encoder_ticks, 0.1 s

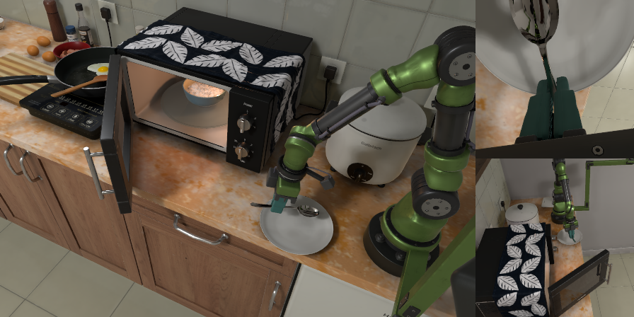R joints -12 11 5 132 -9 36 -16, 303 94 68, 9 4 -99, -40 92 0, 7. Camera 149 651 768, 32 -65 -69, -87 -49 6
1907,2172,2101,3550,1942,2460,1866,7

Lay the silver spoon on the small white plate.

1906,2160,2108,3592,1950,2430,1859,0
